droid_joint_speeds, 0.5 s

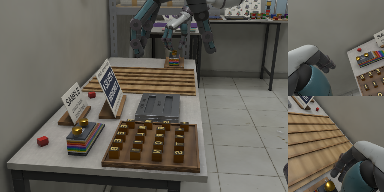R joints 67 87 -51 109 94 -44 -16, 630 -482 108, 2 0 -100, 84 54 1, 33, tips 21 31 153, 34 84 154, 9 85 154. L joints 60 95 -24 127 72 -70 50, 580 469 291, 0 0 -100, -98 -20 0, 119, tips 22 14 152, 30 -130 154, 6 -130 154. Torso joints 444. Base. Camera 545 1114 415, 14 -93 -34, -99 -15 0

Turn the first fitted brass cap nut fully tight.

[-0.01, -0.04, 0.01, -0.06, 0.16, -0.05, -0.31, 0.73, 0.000, 0.000, 0.000, 0.000, 0.000, 0.000, 0.000, 0.000, 0.000, 0.00, 0.00, 0.00, 0.00, 0.00, 0.00, 0.00, 0.00, 0.000, 0.000, 0.000, 0.000, 0.000, 0.000, 0.000, 0.000, 0.000, 0.000, 0.000, 0.000, 0.000]
